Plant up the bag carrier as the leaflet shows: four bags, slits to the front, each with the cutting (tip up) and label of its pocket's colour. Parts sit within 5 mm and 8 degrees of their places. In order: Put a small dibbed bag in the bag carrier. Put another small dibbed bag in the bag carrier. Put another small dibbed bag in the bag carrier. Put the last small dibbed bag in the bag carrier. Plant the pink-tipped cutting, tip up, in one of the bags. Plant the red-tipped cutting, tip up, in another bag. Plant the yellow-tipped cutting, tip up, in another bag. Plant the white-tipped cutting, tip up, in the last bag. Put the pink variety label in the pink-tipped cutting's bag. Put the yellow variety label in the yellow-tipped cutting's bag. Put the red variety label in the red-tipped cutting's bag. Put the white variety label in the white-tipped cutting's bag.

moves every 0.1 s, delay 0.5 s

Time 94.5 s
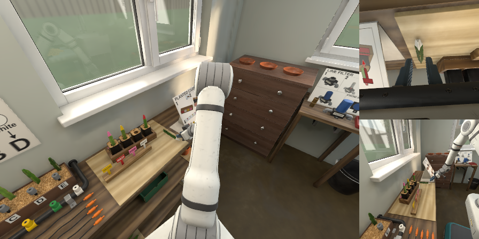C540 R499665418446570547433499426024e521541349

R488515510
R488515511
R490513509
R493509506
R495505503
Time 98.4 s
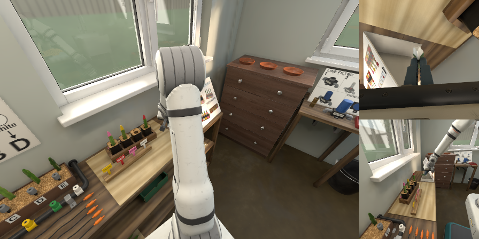C540 R484643424500587550404487523004e498527329

R482487495483520520500
R481487495482518521500
R480488496481517521500
R480488496481516522500
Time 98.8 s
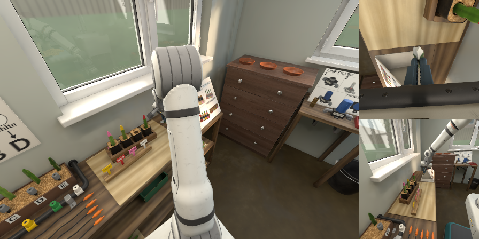C540 R479637423499593536419478555004e496527329

R478488495481514523500
R476487495481512524500
R470486494481509523500
R463486493482506521500
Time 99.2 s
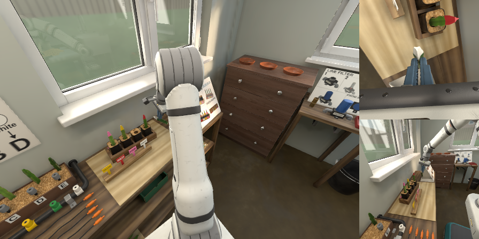C540 R470631420478597514450477583004e498529332

R458491492488502514500
R458498492495500507500
R464503493499499502500
R474506494
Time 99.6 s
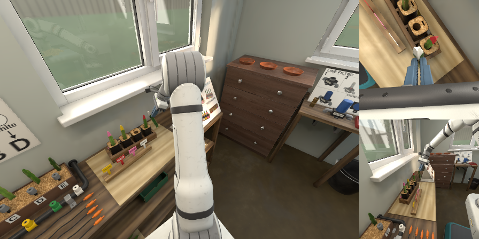C540 R461626419449586497475489596004e500532338

R485506497
R492505498
hold
hold
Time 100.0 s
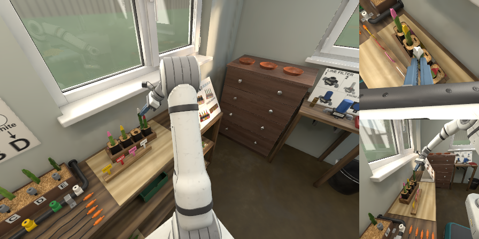C540 R447622416433573486481501598004e497536343

hold
R500501500
R500503499
R500505499
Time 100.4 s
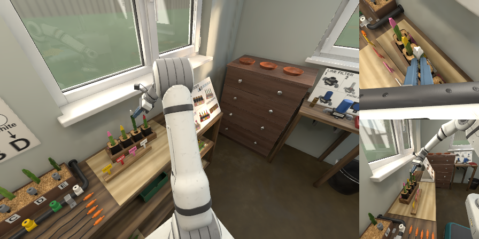C540 R437624415432572486480501598004e494537343

R500505499
R500505500
R500505500
R500505500
R500504500
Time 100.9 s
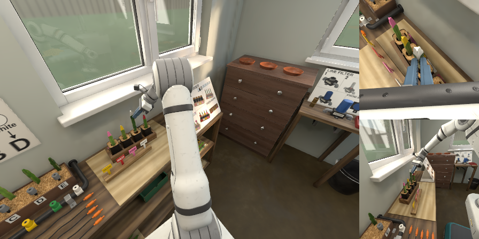C540 R437625415432572486480501598004e494537344

R500504500
hold
hold
hold
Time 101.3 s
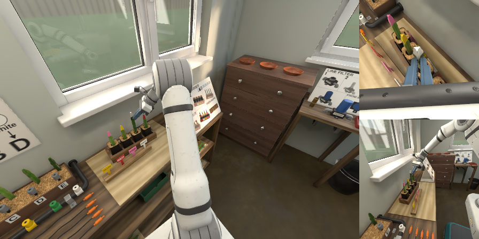C540 R437627414432572486480501598004e493538344

R501507499
R501515500
R500522500
R500524500
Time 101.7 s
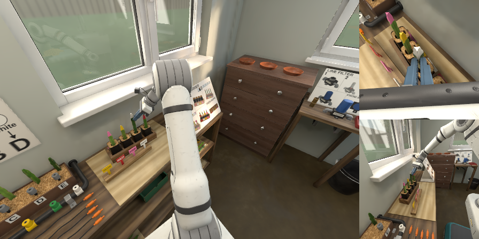C540 R437629414432572486480501598004e493538345

R500519499
R500513500500500500512
R500506500
hold
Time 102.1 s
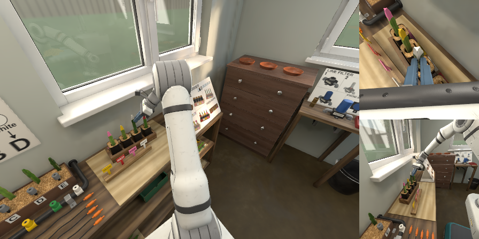C540 R437633414432572486480501598004e493539346

hold
hold
hold
R502497500
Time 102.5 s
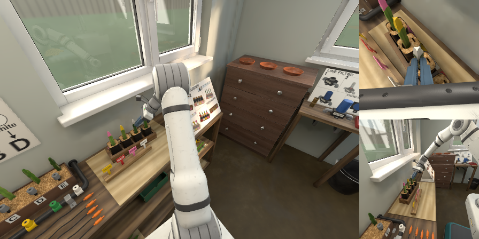C540 R437640414432572486480501598004e492542349

R506494501
R513487500500502499500
R518481498500505497500
R516482488498511490500
R511489477494517484513
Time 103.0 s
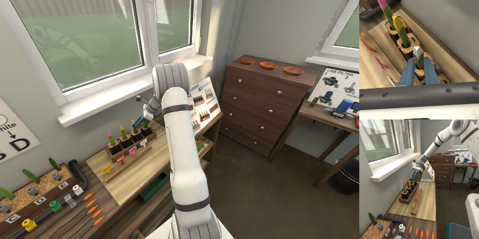C540 R437640414432572486480501598016e492542350

R505496471493521482500
R502501470494523482526
R499505470496523483500
R496508469498523484528
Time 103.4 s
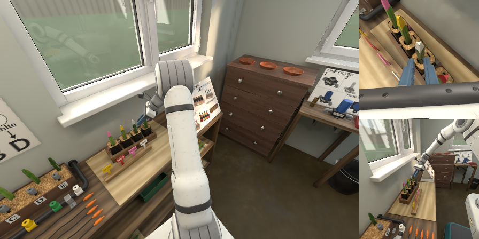C540 R442635414434574489485501599016e495539346

R495511470500524486500
R493513470501524489517
R491517472502523492500
R490520474503522494500
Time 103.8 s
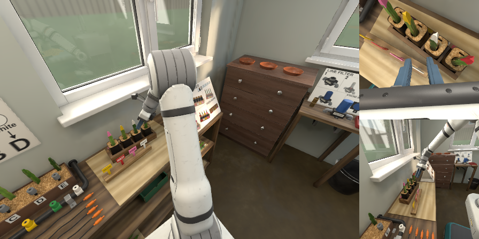C540 R444634402452588498516511598031e493529332

R490523480502517496500
R491524486500511498500
R494519493498505499500
R497512498498502499500
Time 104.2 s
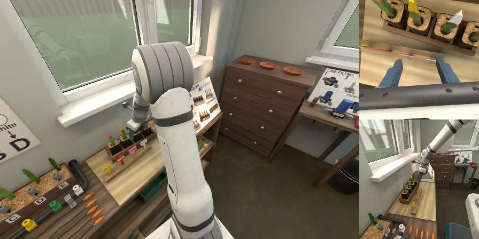C540 R442638392469595510545506589062e490524320

R499504500
hold
R500500500
hold
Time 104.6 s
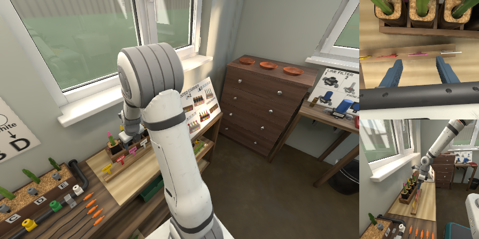C540 R438648383479596519566500575062e485524317

R500501500
R499504501
R499509502
R497516503
R496521504
R495521504
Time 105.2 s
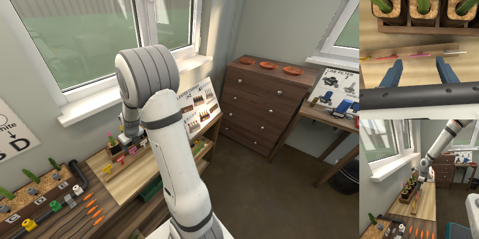C540 R437650383480596518567500575062e483525319

R496517504
R498512502
R499508501
hold
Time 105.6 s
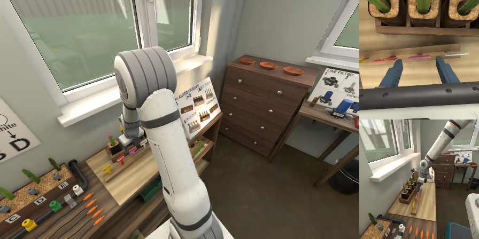C540 R436653383480596518567500574062e482526321

hold
hold
R500500500500500500476
hold
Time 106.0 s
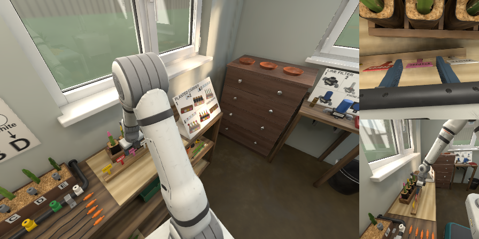C540 R435661385480596518567500575062e478530327

hold
hold
hold
hold
hold
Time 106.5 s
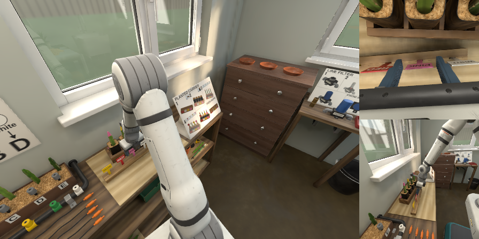C540 R435662385480596518567500575062e477531327

R500500500500500500492
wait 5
R500496500
R500491500
R500479500
R498467501
R492456504500501500500
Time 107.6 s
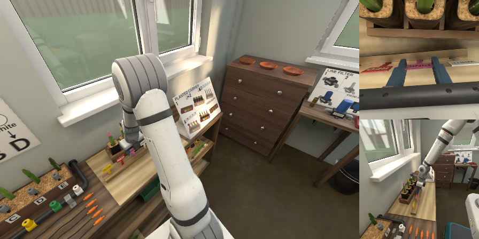C540 R435662385480596518567500575045e477531327

R486450507500502500500
R479448511500503500500
R475449513500503500500
R470453515500503500500
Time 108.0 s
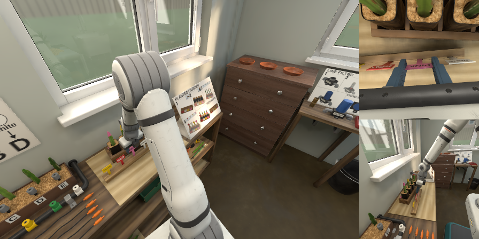C540 R435656385480596518567500575045e479529325

R467459517500503500500
R462472520500504500500
R460489522501504501500
R468514517501503501500
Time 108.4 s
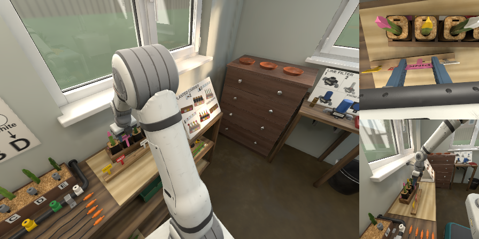C540 R428636389480596519569500572045e483524317

R480531511500502501500
R491535505
R497528502500501500500
R500517500
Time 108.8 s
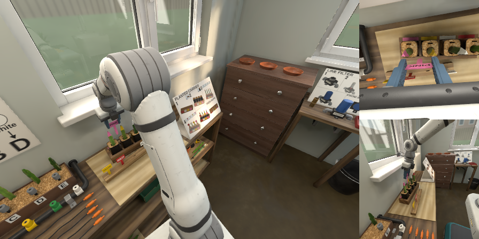C540 R414621396482596519573500569045e479526318

R500510500
hold
hold
hold
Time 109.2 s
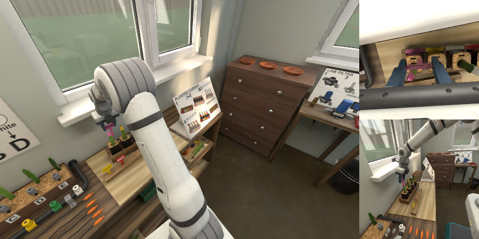C540 R407632401482596520574500567045e471532325

hold
hold
R497500495501500501500
R494500491
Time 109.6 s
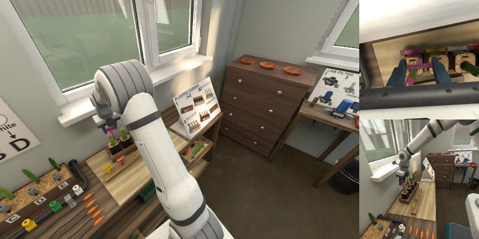C540 R407636401482596520575500566045e469534327

R493500489
R494500490
R496500493
hold
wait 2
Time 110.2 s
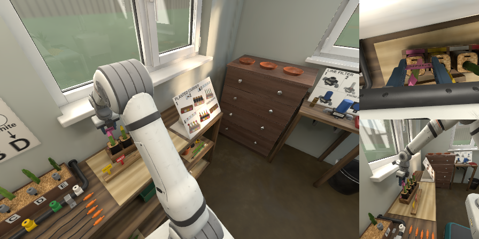C540 R405636399481596521575500567045e469533325

R500500500
R500501500
hold
R500502500
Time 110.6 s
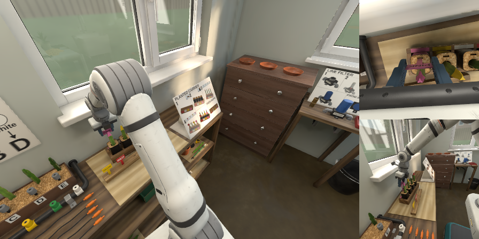C540 R404636396481596521575500567045e469533324

R500502500
R500504500
R500504500
R500505500
R500503500
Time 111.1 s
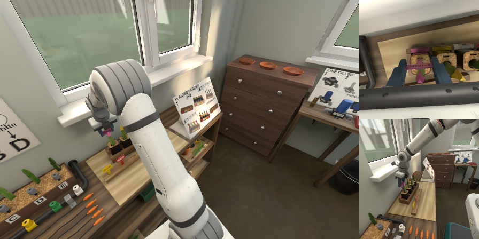C540 R404636396481596521575500567045e469533324

hold
R500500500
hold
hold
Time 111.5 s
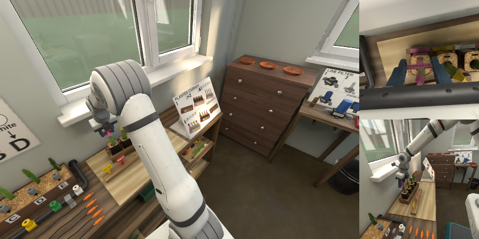C540 R404638396481596521575500567045e468533325

R500504500
R500510500
R500516500
R500518500
R501514499
R501509499
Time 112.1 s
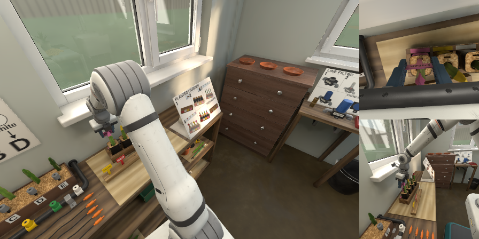C540 R404639396481596521575500567045e468534325

R500504500
R500502500500500500510
R500500500500500500508
hold
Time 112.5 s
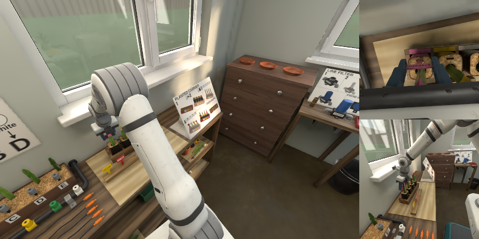C540 R404645396481596521575500567045e466536327

hold
hold
hold
R501497499
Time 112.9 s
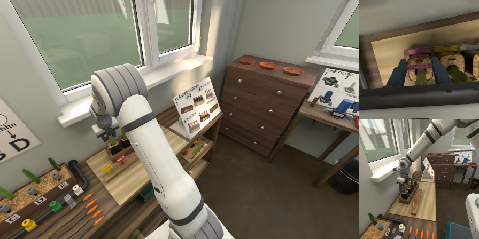C540 R404647396481596521575500567045e465536328

R502492498
R504481495
R506470491500500500509
R510463481500499500500
R513463470500498500500
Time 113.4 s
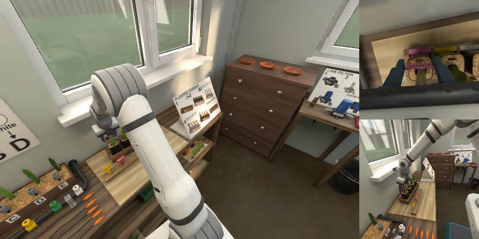C540 R404647396481596521575500567053e465536328

R514474458500497500500
R513489450499496499500
R512506447499495499500
R510518448499495499500
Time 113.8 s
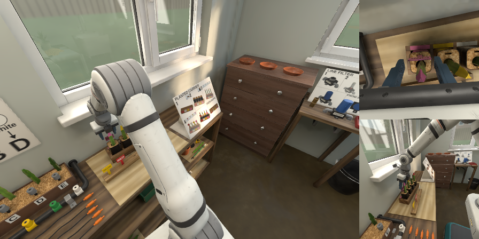C540 R406638394481596521575500567059e469533324

R507528452499496499500
R504534459499496499500
R501535471
R499531483
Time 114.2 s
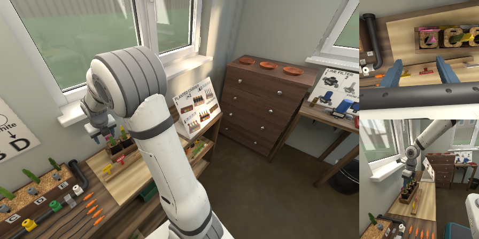C540 R411630376480596520571500570062e478524311

R498522493500499500500
R499513498
R500505500
R500502500
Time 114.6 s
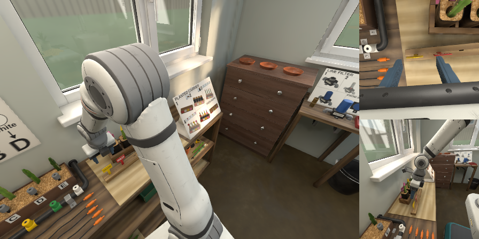C540 R413641358480596518567499574062e479521305

hold
hold
R499504501
R498509502
